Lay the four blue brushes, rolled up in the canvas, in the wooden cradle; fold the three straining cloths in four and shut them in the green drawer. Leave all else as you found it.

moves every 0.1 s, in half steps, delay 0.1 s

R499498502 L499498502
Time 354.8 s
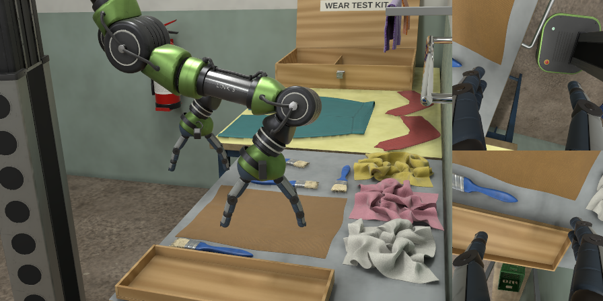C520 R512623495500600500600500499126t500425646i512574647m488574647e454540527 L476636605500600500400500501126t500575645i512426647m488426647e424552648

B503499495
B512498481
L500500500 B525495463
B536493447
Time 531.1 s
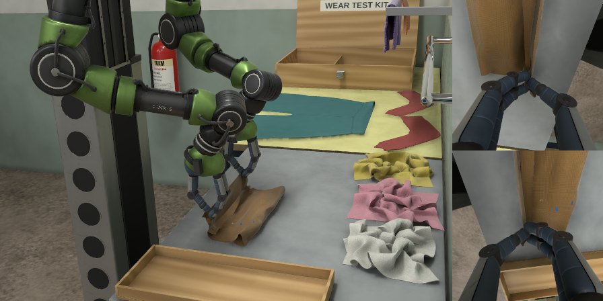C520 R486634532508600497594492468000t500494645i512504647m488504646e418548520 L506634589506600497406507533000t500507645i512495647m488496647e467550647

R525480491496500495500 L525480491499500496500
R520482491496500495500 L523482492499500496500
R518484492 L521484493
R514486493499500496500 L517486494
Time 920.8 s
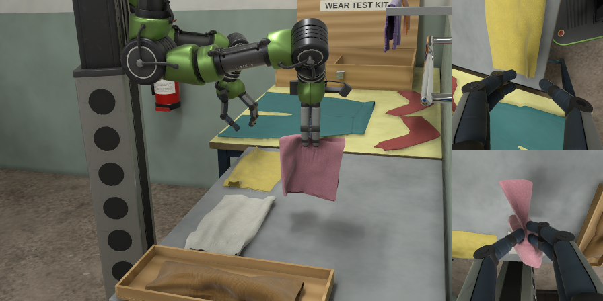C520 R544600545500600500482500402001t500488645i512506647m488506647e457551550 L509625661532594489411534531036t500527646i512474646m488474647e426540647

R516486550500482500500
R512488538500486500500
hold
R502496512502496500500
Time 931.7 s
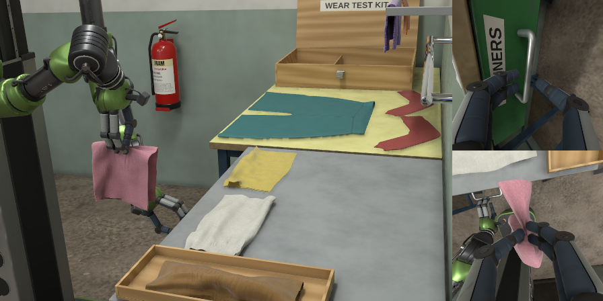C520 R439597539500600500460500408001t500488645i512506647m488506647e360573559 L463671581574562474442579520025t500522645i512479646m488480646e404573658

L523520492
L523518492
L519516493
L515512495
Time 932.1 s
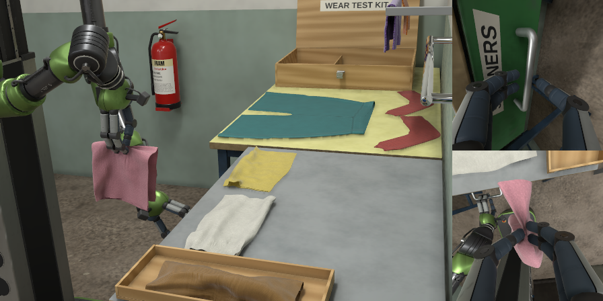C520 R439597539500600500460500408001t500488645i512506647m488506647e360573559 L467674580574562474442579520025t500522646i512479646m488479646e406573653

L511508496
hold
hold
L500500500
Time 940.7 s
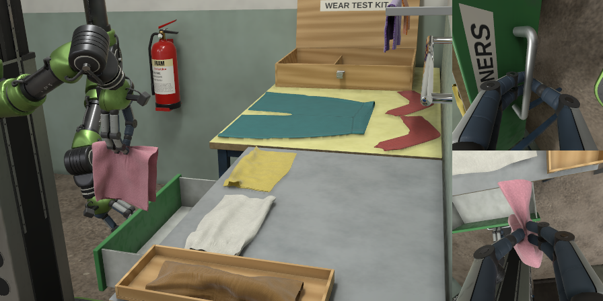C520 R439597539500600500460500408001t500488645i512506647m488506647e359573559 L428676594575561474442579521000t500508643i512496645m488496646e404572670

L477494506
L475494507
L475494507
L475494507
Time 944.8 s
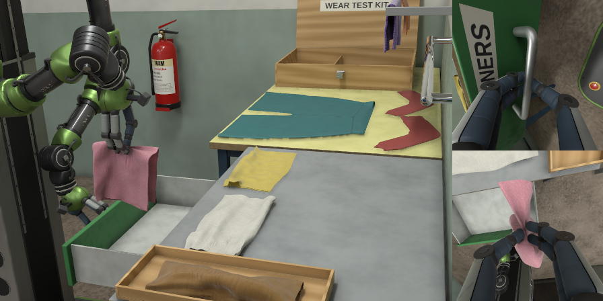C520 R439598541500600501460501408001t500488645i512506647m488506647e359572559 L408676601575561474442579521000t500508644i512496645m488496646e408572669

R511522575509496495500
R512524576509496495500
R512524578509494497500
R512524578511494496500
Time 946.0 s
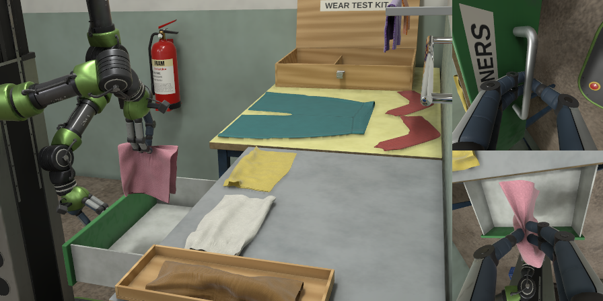C520 R446611576505599516467517407001t500488645i512506647m488506647e352572557 L408676601575561474442579521000t500508644i512496645m488496646e408572669

R516538571513500494500
R516540571513500494500
R514538571513500495500
R514540571513500495500
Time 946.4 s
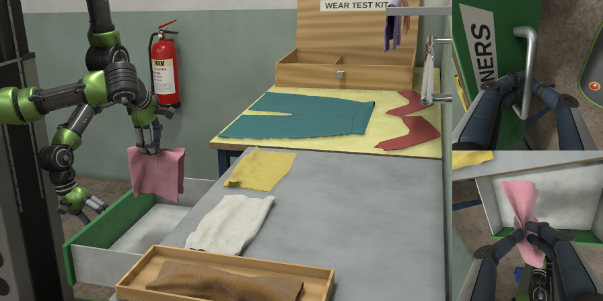C520 R449617587508597523468524408001t500488645i512506647m488505647e353572555 L408676601575561474442579521000t500508644i512496645m488496646e408572669

R514540571515500495500
R515542567514500493500
R512548559516500492500
R507558546517500494500
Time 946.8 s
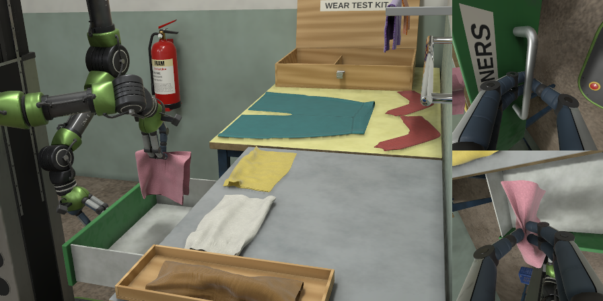C520 R452623598510595530469531410001t500488645i512506647m488505647e355572554 L408676601575561474442579521000t500508644i512496645m488496646e408572669

R501566521517500494500
R492570496517502494500
R486570473514502493500
R481568458513500494500
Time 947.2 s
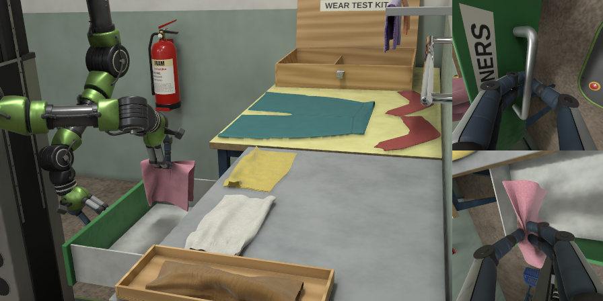C520 R453633604513592538470540413001t500487645i512506647m488505647e357572554 L408676601575561474442579521000t500508644i512496645m488496646e408572669

R479564450509500495500
R478562448506500498500
R477558446
R477558445498500501500
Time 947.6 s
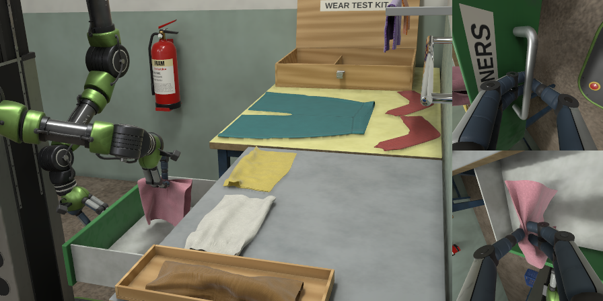C520 R451644597515589543471546416001t500487645i512506647m488505647e356572555 L408676601575561474442579521000t500508644i512496645m488496646e408572669

R477556445
R476554443496500501500
R478552442494500502500
R477552440492500503500
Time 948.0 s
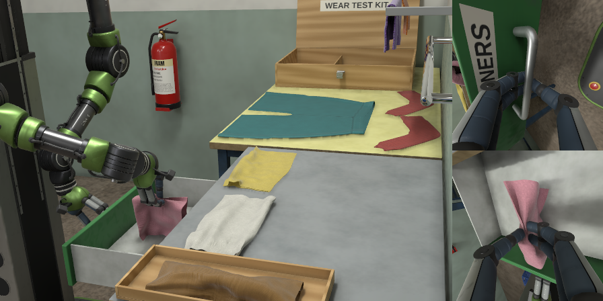C520 R447653588515589543471546416001t500487645i512506647m488505647e357572556 L408676601575561474442579521000t500508644i512496645m488496646e408572669

R477550440489500504500
R477550438483500506500
R475548439479500507500
R474546437477500508500
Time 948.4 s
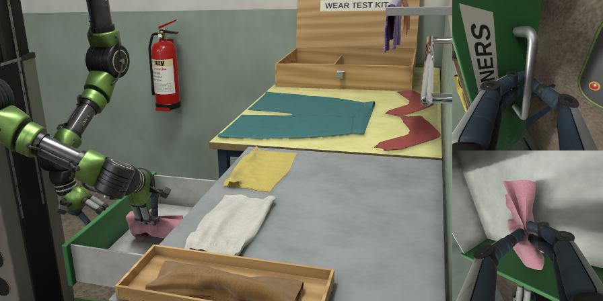C520 R444662578513591539470541414001t500487645i512506647m488505647e359573557 L408676601575561474442579521000t500508644i512496645m488496646e408572669

R474542437474500509500
R476538436471500508500
R477534440470500510500
R479530446472500510500
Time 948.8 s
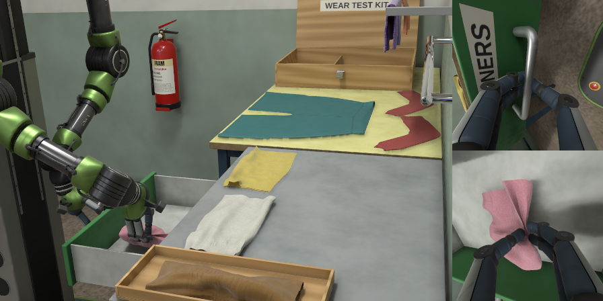C520 R440669568509596526468528409001t500488645i512506647m488505647e360573557 L408676601575561474442579521000t500508644i512496645m488496646e408572669

R482522455475500509500
R486516467481500507500
R491508480
R495504491492500503500
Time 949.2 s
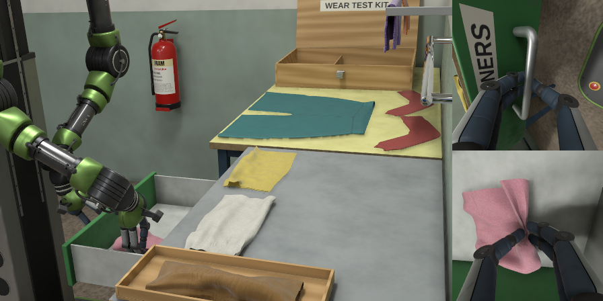C520 R438673559504599513467514407001t500488645i512506647m488506647e361573558 L408676601575561474442579521000t500508644i512496645m488496646e408572669

R497500497
hold
hold
hold
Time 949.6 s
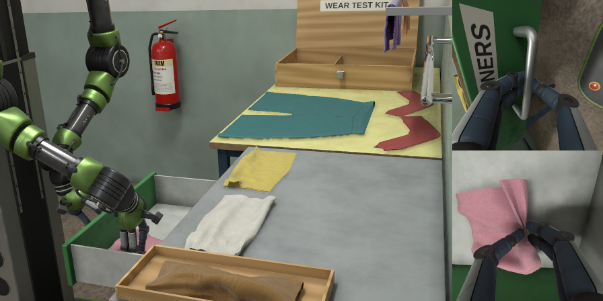C520 R437674558503599510467510406001t500488645i512506647m488506647e361573557 L408676601575561474442579521000t500508644i512496645m488496646e408572669

hold
hold
R497498503
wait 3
R497500497t500522489
R495500491497500499500t500514493i500491495m500491495
R494502487496500499500t500498499i500507499m500508499
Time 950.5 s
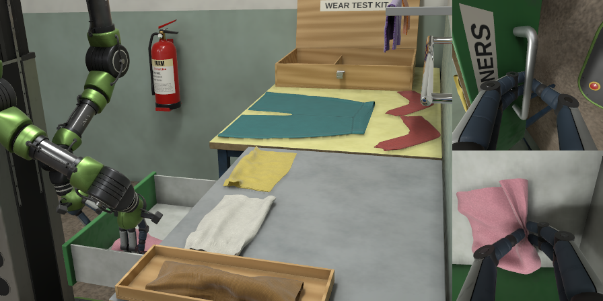C520 R437674558503599510467510406001t500488645i512506647m488506647e360573558 L408676601575561474442579521000t500508644i512496645m488496646e408572669

R494502487494500500500t500487501i500517500m500517500
R494500487t500484501i500520500m500520500
R492500488494500502500t500487501
R491498486t500494500i500507500m500507500
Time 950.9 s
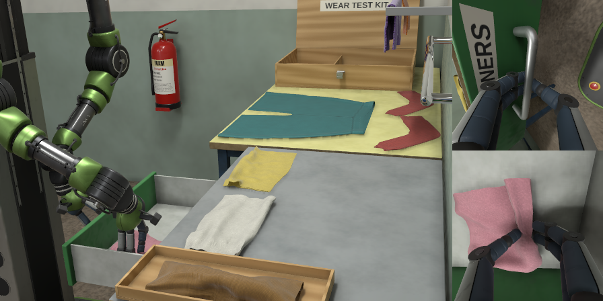C520 R436674556503600507467508406024t500478645i512519646m488519647e360573558 L408676601575561474442579521000t500508644i512496645m488496646e408572669

R491500486494500502500t500499500
R493498486
R494498487496500501500
hold
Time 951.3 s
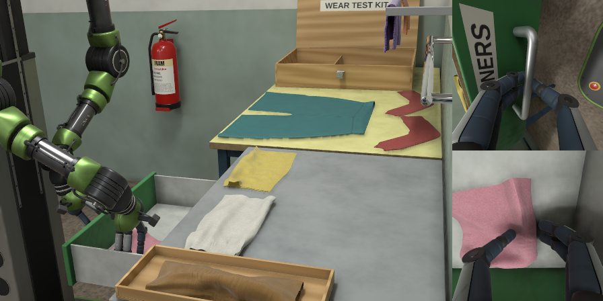C520 R435675554502600505467505406036t500473646i512526646m488526646e360573558 L408676601575561474442579521000t500508644i512496645m488496646e408572669

hold
hold
hold
R498482501498500501500
R498462501
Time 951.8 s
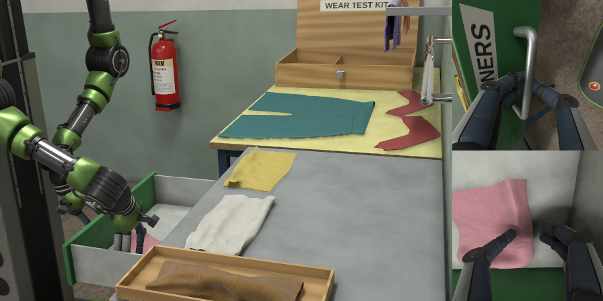C520 R435674553502600504467504406036t500473646i512526646m488526646e360573558 L408676601575561474442579521000t500508644i512496645m488496646e408572669

R498436501496500501500
R501416502494500502500
R504404501
R507400502494500502500
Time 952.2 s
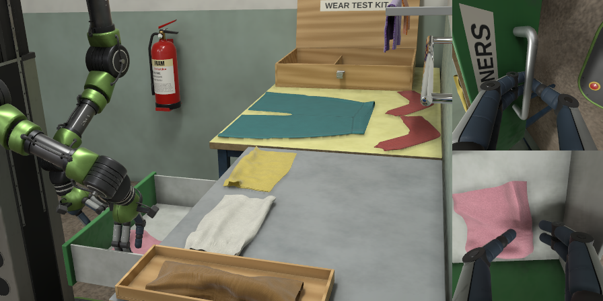C520 R435667553501600502467502406036t500473646i512526646m488526646e355572559 L408676601575561474443579521000t500508644i512496645m488496646e408572669

R512400504
R515400506
R517406507
R515416507
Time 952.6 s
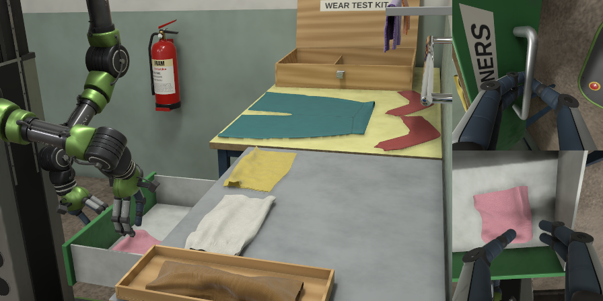C520 R437651553500600500467500406036t500473646i512526646m488526646e351571560 L408676601575561474443579521000t500508644i512496645m488496646e408572669

R513434506
R510450505
R505470502
hold
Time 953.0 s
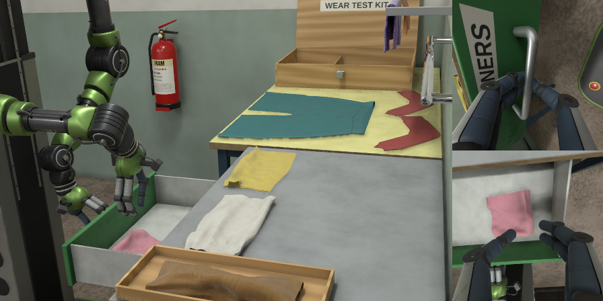C520 R440639554500600500467500406036t500473646i512526646m488526646e351571560 L408676601575561474443579521000t500508644i512496645m488496646e408572669

hold
hold
hold
L498500501
hold
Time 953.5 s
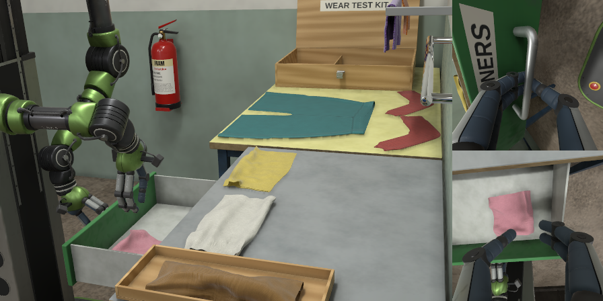C520 R440638554500600500467500406036t500473646i512526646m488526646e351571560 L408676601575561474442579521000t500508644i512496645m488496646e408572669

Lt500484492i500516491
hold
L494496502
L498500501
R499498503
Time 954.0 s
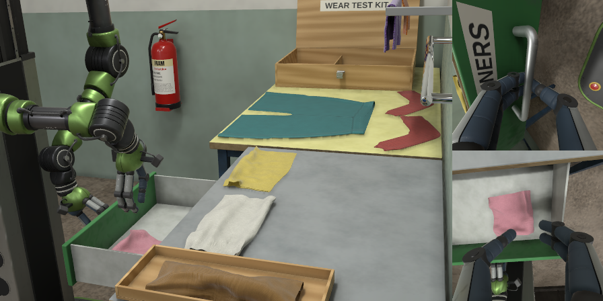C520 R440638554500600500467500406036t500473646i512526646m488526646e351571560 L409677601575561474442579521000t500506644i512498644m488498645e408572669

hold
Li500511495m500513494
L496496501
L498500501t500487493m500512494
hold
Lt500485490
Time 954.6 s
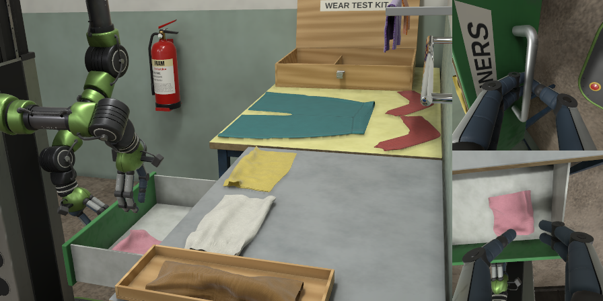C520 R440638554500600500467500406036t500473646i512526646m488526646e351571560 L409677601575561474442579521000t500505643i512499644m488499645e407572669

Lt500485491
Lt500486491
Lt500497498i500501499m500500499
Lt500507502i500493502m500492502
Lt500515502i500484502m500484502
Lt500519502i500481502m500485501
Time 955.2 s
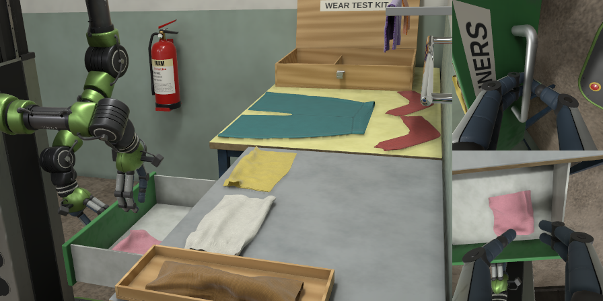C520 R440638554500600500467500406036t500473646i512526646m488526646e351571560 L409677601575561474442579521000t500506643i512497645m488497645e407572669

Lt500513501m500485501
Lt500506501
hold
Lm500498500
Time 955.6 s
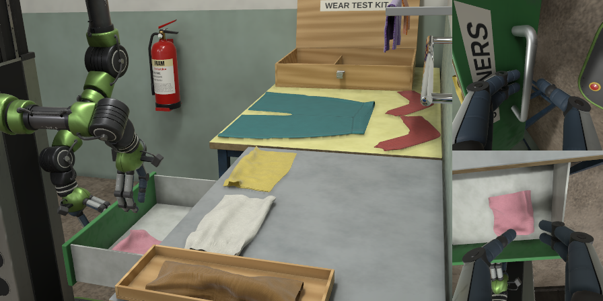C520 R440638554500600500467500406036t500473646i512526646m488526646e351571560 L409677601575561474442579521026t500523645i512479646m488480647e407572669

Lt500499500
hold
Li500501500m500501500
Lt500499500
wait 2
Rt500496500i500504500m500504500 L486486503501500504500t500504500i500495500m500496500
R500498500t500488500i500512500m500512500 L472472505502500506500t500513500i500487500m500487500
R506496500 L465466508503500509500t500516500i500484500m500484500
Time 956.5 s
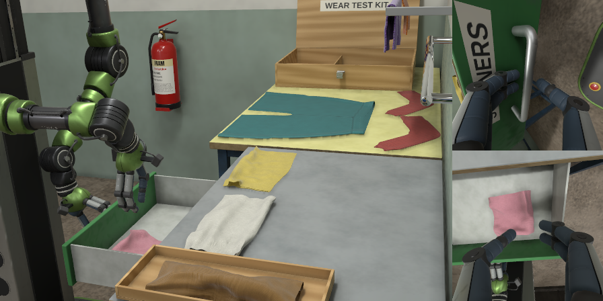C520 R440638554500600500467500406037t500472646i512527646m488527646e351571560 L409677601574561474442579521027t500523645i512478647m488478647e408572669

R514492497 L468464511504498511500
R526490495 L473444514507498519500
R534486495 L480418515510498528500i500497500
R540484494 L490394520512500536500
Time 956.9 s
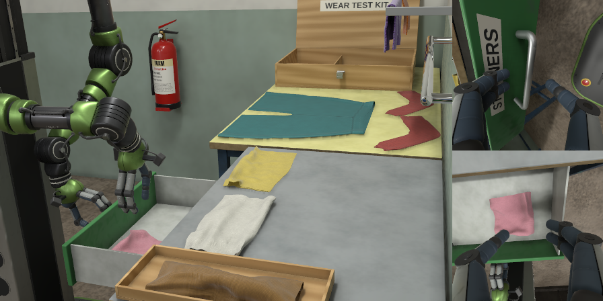C520 R442637554500600500467500406059t500461646i512537646m488537646e353572559 L403671602570567475437575522057t500538645i512463647m488463647e410572673

R542482494 L502384523514500540500
R542482494 L519390525511494537500
R542484492 L539406527505484534500
R542486492 L560428532500474530500
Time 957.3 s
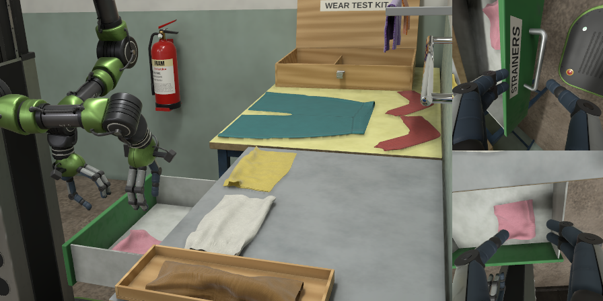C520 R448634553500600500467500406059t500461646i512537646m488538646e359573557 L403655605555581481423559526059t500539645i512462647m488463647e413568687

R542488492 L578448535494466525500
R542492492 L589460537491460522500
R544492491 L593466538490458520500
R544494491 L594466539490458520500
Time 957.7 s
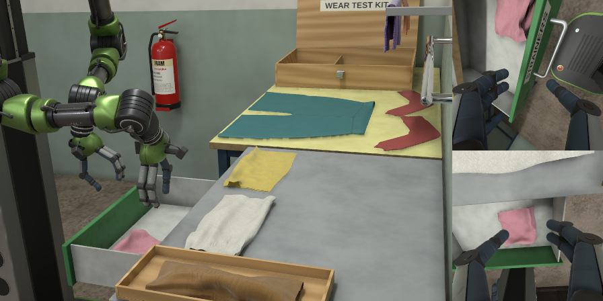C520 R455633551500600500467500406059t500461646i512537646m488538646e366573556 L413645611544589487412545512059t500539645i512462647m488462647e402565699

R544496491 L594468539492458520500
R544498491 L596468539492458520500
R544498491 L596468539492458520500
R545498491 L598468538491458518500
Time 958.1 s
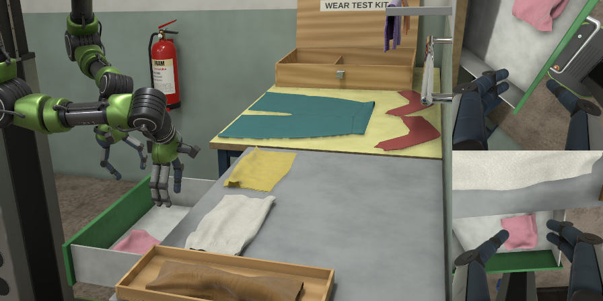C520 R462632550500600500467500406059t500461646i512537646m488538646e373573554 L428640617535593492407534489059t500539645i512462647m488462647e382563696

R544498491 L598468538491458518500
R544498491 L597468541492456520500
R544498491 L597468541492456520500
R544498491 L598472538493458522500
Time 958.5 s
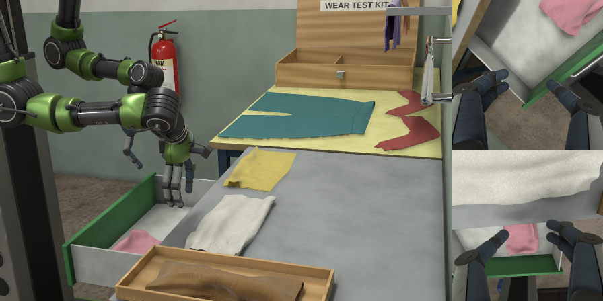C520 R469632549500600500467500406059t500461646i512537646m488538646e380572552 L443635623526596494409523466059t500539645i512462647m488462647e373566680

R544498491 L600476533492458520500
R544498491 L610482523495458517500
R544500491 L616488517498456513500
R544498491 L622492509500458513500
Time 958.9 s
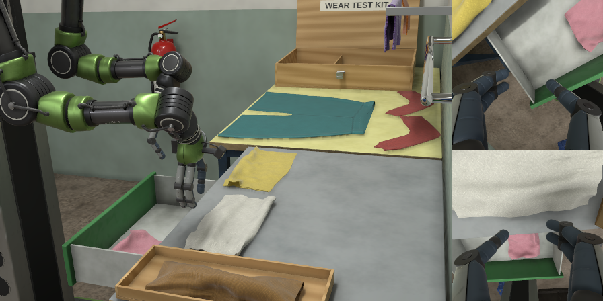C520 R477632547500600500467500406059t500461646i512537646m488538646e387571551 L459631628516598494417511445059t500539645i512462647m488462647e382570666

R544498491 L622494504500458513500
R544498491 L624496504501458510500
R544500491 L623498502501456510500
R541504490 L625498501501456510500
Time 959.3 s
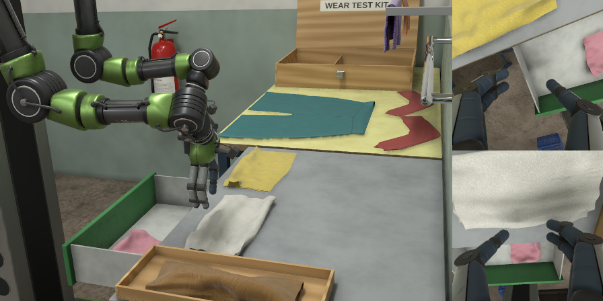C520 R484632546500600500467500406059t500461646i512537646m488538646e394569549 L478630629510599498431505427059t500539645i512462647m488462647e400573660

R541508490 L625498501499458511500
R541512490 L625498501499458511500
R537518491 L621502501499458511500
R532520493 L607512497501466508500
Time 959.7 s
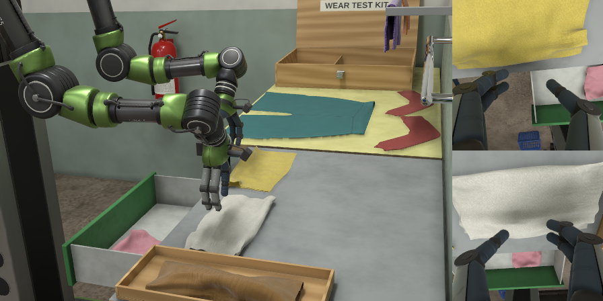C520 R491633544500600500467500406059t500461646i512537646m488538646e402566547 L498631630504600500450502413059t500539645i512462647m488462647e419571658

R525520493 L591524494499474504500
R517518494 L567530492501484502500
R513514495499502498500 L546528493500490500500
L525518493
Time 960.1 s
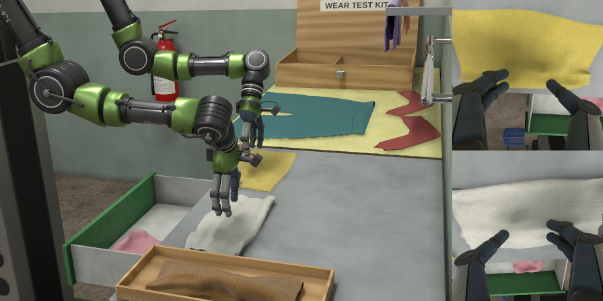C520 R496637543500600500467500406059t500461646i512537646m488538646e407563546 L514634629499600500465500406059t500539645i512462647m488462647e435567656

hold
hold
hold
hold
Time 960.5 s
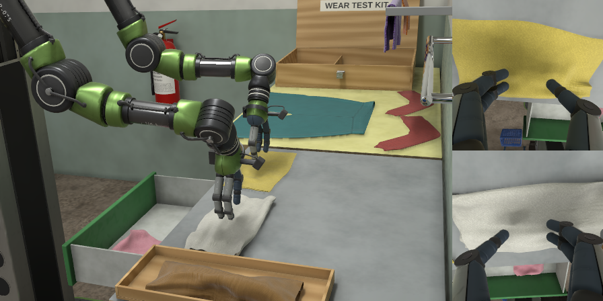C520 R497638543500600500466500406059t500461646i512537646m488538646e408563546 L518636628499600500467500406059t500539645i512462647m488462647e439566655

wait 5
R499502498 L500504500
R499508498 L502508499
R499514496 L504516501
R497518497502500499500 L506522500499500498500
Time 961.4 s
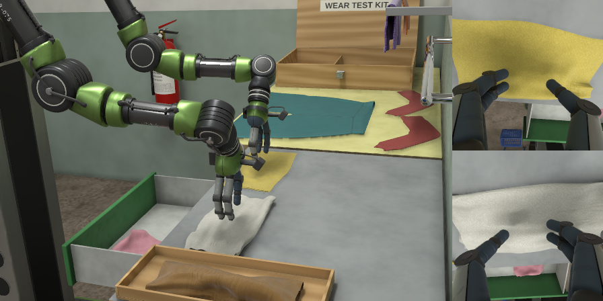C520 R497639542500600500466500406059t500461646i512537646m488538646e409563546 L518637628499600500467500406059t500539645i512462647m488462647e439565655

R496520495 L504526501
R495522498 L504526501
R495522498 L503526501
R496520499 L503522501
